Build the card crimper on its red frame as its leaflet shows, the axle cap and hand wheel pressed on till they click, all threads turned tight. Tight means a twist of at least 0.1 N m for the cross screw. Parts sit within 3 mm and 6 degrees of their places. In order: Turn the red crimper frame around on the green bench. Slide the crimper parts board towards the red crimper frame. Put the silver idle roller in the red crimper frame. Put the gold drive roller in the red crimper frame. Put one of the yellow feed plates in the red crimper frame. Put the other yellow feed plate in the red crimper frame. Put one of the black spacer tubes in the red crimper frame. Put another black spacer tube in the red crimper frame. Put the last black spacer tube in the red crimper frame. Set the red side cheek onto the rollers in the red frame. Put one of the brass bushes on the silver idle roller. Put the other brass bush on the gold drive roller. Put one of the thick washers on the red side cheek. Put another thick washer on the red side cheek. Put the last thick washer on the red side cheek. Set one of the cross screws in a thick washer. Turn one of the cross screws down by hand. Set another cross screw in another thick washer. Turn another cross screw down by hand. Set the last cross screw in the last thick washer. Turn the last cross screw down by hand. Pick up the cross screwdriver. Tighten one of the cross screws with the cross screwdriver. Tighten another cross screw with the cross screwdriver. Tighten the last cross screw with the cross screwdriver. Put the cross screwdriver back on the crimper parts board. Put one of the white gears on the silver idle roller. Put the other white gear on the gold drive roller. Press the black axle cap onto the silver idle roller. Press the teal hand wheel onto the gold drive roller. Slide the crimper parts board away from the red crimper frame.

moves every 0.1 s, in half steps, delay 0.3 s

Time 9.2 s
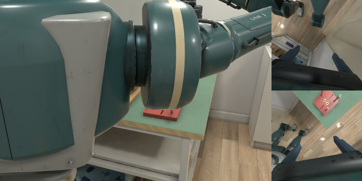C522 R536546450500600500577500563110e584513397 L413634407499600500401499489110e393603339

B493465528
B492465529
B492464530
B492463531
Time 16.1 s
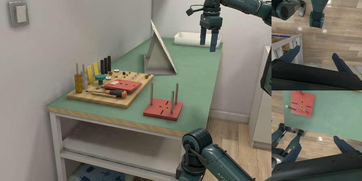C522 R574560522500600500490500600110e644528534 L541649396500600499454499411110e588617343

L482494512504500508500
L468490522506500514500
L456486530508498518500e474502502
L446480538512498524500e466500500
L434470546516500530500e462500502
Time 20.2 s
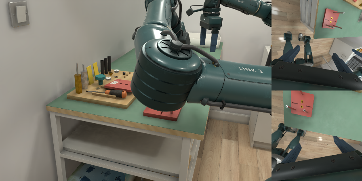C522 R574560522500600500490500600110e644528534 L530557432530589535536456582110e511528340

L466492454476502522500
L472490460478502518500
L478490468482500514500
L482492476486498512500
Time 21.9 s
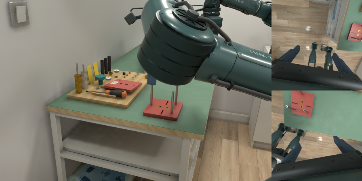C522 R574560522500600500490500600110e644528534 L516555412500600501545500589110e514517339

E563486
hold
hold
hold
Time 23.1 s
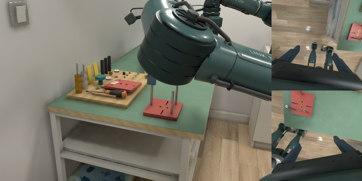C522 R574560522500600500490500600110e644528534 L516555412500600501545499589110e514517339

B504485503
B504482504
B505479505
B506476506
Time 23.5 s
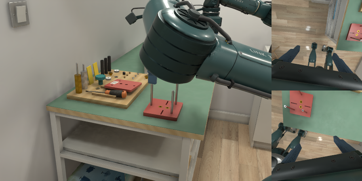C522 R574560524500600500490500599110e644528537 L517555415500600501544499590110e515517341

B507474506
B507471506
B507469507
B508467508
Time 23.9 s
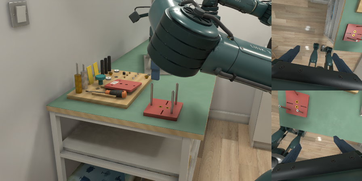C522 R575560533500600500488500599110e644528546 L519555422500600501543499590110e518517349

B509465508
B509463508
B509462508
B509462509
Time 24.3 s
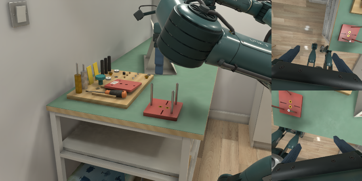C522 R575560545500600500486500599110e644528560 L522555433500600501541499591110e523517360

B509462509
B509461509
B510462509
B510462509
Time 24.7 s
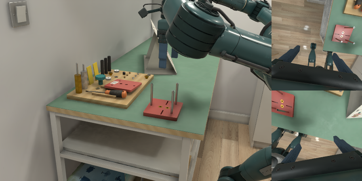C522 R575560560500600500484500599110e644528577 L525555447500600501539500592110e528517374

B509463508
B509464508
B508465508
B508467508
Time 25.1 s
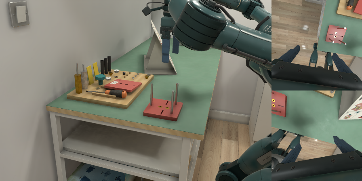C522 R575560576500600500481500598110e644528594 L528555461500600501536500593110e532517388

B507469507
B507471507
B507474506
B506477505
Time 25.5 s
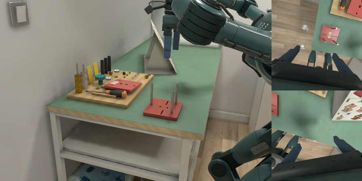C522 R575560590500600500478500598110e643528610 L530555474500600500534500594110e537517401

B505480504
B504483504
B503486504
B502489503
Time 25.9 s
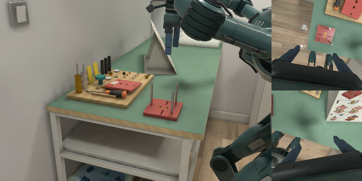C522 R574560600500600500477500597110e642528622 L532555484500600500532500595110e539517411

B502493501
B501496500
hold
hold
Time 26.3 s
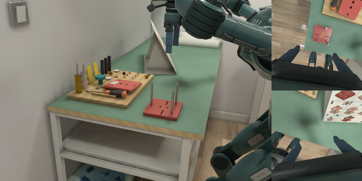C522 R573560606500600500476500597110e641528628 L533555489500600500531500595110e541517416

hold
hold
R496504498501502502460 L501506502
R477524491505510508460 L509536511
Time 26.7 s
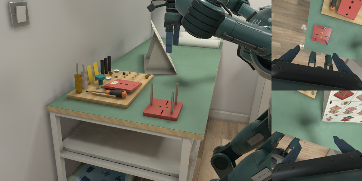C522 R574560607500600500476500597110e641528629 L533555490500600501531500595110e541517417

R456544484508520516460 L515570519
R445554481511524521460 L518588524
R445556481511524521460 L521588525
R446556480511524521460 L523588523
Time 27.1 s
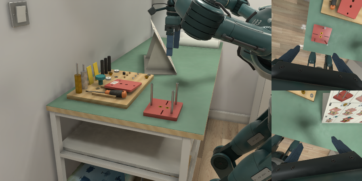C522 R570564606496600503481496598092e640529629 L534560492500600500531500595110e541519418

R447554482511524521460 L519586521500500500500
R447554482513524523460 L514578517
R446552480511524524460 L510564512e493522514
R447554482510524522460 L504540507
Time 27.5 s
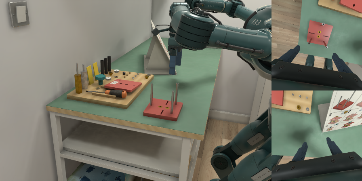C522 R558576602482598514501486599060e635531629 L538579497500600500531500595110e537526421

R446552487511524521462e451510487 L501518502
R446552495509520518500
R445552503506514513500
R445554515504508507500
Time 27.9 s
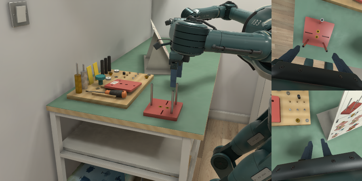C522 R547588598471592526522480596024e625534627 L540591499500600500531500595110e536531424

R445554522
R447550525
R452544525
R468530516
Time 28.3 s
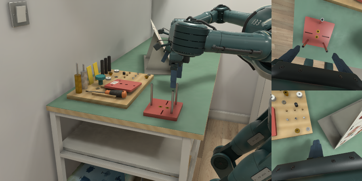C522 R534599600467588533532477592000e615538623 L540591499500600500531500595110e536532424

R484516508
R495506503 L500500500
hold
hold
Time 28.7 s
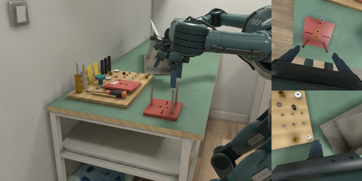C522 R526607604467588533532477592000e608542620 L540591499500600500531500595110e536532424

hold
L499510496
L497520492500498500500
L497526492
L498530497
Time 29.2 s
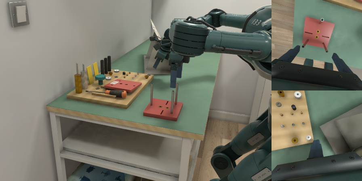C522 R525608604467588534532477592000e608543620 L540591499500600500531500595110e536532424

L499540498
L500550500
L500558500
L500558500
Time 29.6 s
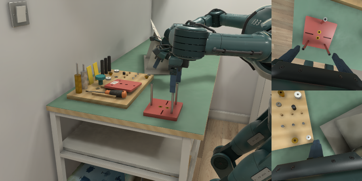C522 R525608604466588533532477592000e608543620 L540597498500600500530500595110e536534423

L500536500
L500512500
hold
L500500500500500500480
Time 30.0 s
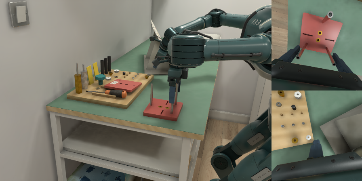C522 R525608604467588533532477592000e608543620 L540609498500600500531500595110e535540424

hold
hold
hold
hold
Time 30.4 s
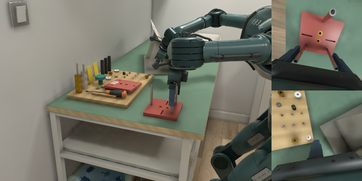C522 R525608604466588533532477592000e608543620 L540610498500600500531500595105e535541424

hold
L511500498
L517500493500502500500
L515500490500516500500
L506500487500530500500
L500500486500538500500
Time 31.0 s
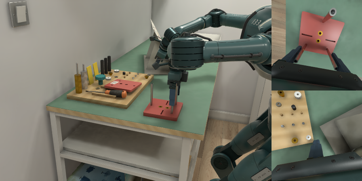C522 R525608604467588533532477592000e608543620 L540610498500600500530500595100e535541424

L497500485500540500500e505494489
Re500494500 L496500486500538500500e505490485
L495500489500538500500
L495500489500538500500
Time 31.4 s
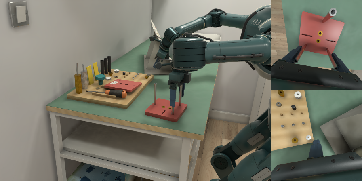C522 R525608604467588533532477592000e608543620 L542610495500600500547500588100e536541421

L493500490500538500500
L493500490500538500500
L493500490500538500500
L492500491500538500500
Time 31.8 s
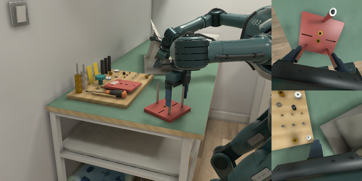C522 R525608604466588533532477592000e608542620 L541610492500600500570500571100e537540419

L491500494500538500500
L491500494500538500500
L491500494500540500500
L491500494502538499500
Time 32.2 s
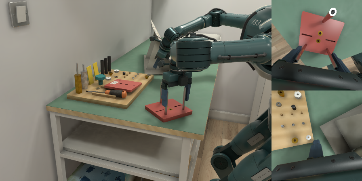C522 R525608604466588533532477592000e608542620 L539610490500600500587500549100e537540417

L491500497502538499500e502494496
L489500498502538499500
L490500499502540499500
L493500500502538499500
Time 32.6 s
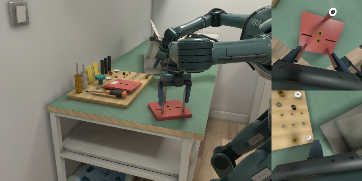C522 R525608604466588533532477592000e608542620 L537610489500600500597500522100e538540415

L491500501502538499500
L489500502502538499500
L489500502502538499500
L492500503502538499500
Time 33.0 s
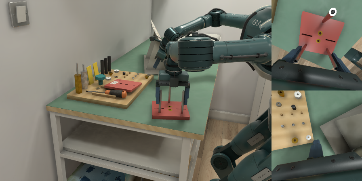C522 R525608604467588533532477592000e608542620 L535610488500600500600500494100e538539415

L493500504502538499500
L492500505500538500500
L492500505500540500500e498492504
L493500507500538500500
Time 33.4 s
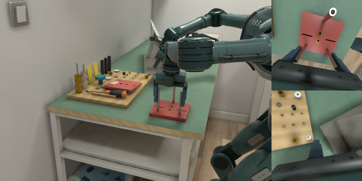C522 R525608604466588533532477592000e608542620 L533610488500600500594500466100e538539415

L493500507500538500500
L493500507500538500500
L496500508500538500500
L497500509500538500500
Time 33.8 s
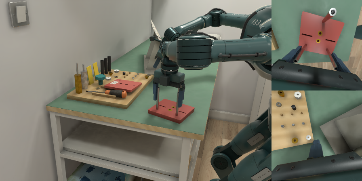C522 R525608604466588533532477592000e608542620 L531610490500600500581500441100e537539417

L497500509500538500500
L495500511500538500500
L497500509500540500500
L498500511500538500500
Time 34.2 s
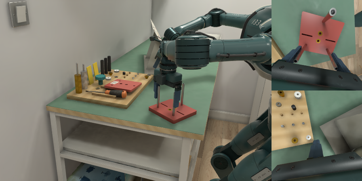C522 R525608604467588533532477592000e608542620 L530610492500600500561500421100e537539419

L499500513500538500500
L500500512500538500500
L502500511500538500500e497494509
L503500512500538500500e497492509
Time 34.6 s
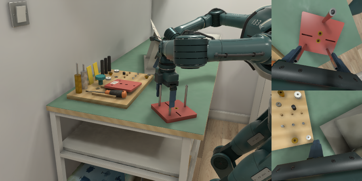C522 R525608604466588533532477592000e608542620 L529610494500600500536500407100e536539421

L503500515500538500500
L503500512500538500500
L505500511500538500500
L510500508500536500500
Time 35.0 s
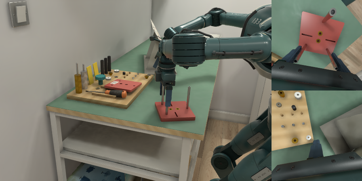C522 R525608604466588534532477592000e608541620 L530610496500600500509500400100e535538423

L518500505500532500500
L541500493500520500500
L559500480
L552500478
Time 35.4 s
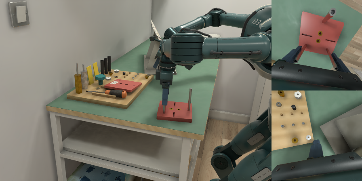C522 R525608604466588533532477592000e608542620 L531610499500600500481500402100e534539426

L532500486502500499510
L513500494
hold
L500500500
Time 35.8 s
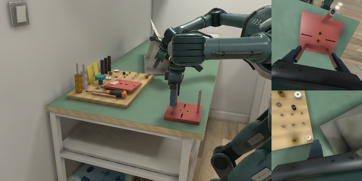C522 R525608604466588533532477592000e608542620 L541610496499600500473500404100e535539423

hold
hold
L500460500
L500422500e506456494
L500406500
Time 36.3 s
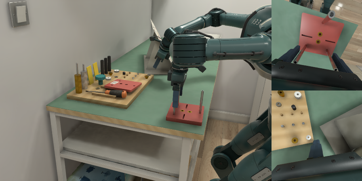C522 R525608604467588533532477592000e608542620 L542610495500600501472501404110e536539422

L497412499497496499460
L486438500497478499460
L472468504500458500460
L457494504500438500460
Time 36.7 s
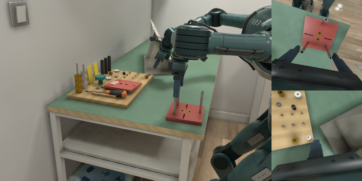C522 R526608604467588533532477592000e608542620 L542597495500600501472501404110e537532421

L450512504500426500460e499496506
L447520503500420500460
L446518505500420500460
L446518505500420500460
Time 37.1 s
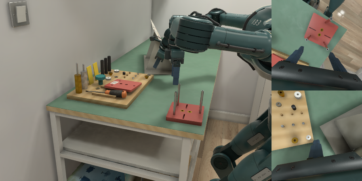C522 R525608604466588533532477592000e608542620 L537588496500600500501500400081e537528421

L446518505500420500460
L446518502498420501460
L446518502498422501464
L447518503501422502500
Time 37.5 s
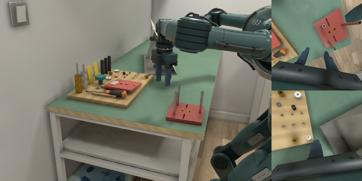C522 R525608604466588534532477592000e608542620 L525592497500600500558500418045e536529423

L447516503501420502500e495504518
L446514505501420502500e494502523
L447514506500420500500e493506526
L447516503500420500500e493510526
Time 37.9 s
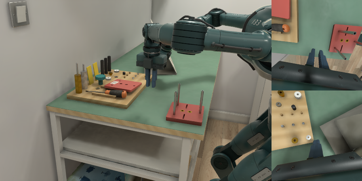C522 R525608604467588533532477592000e608542620 L513596497500600500594499466009e535531426

L447516503502420499500e495510522
L446514505503420498500e495510525
L447514506505422497500e494512528
L447516506505420497500
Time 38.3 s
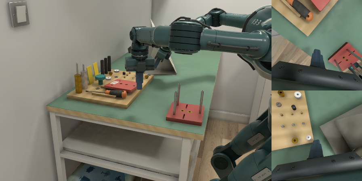C522 R525608604466588534532477592000e608542620 L502599498501600500597499525000e534533431

L448516505502422496500
L456524505503434498500
L466532503503450498500
L481526500502474499500
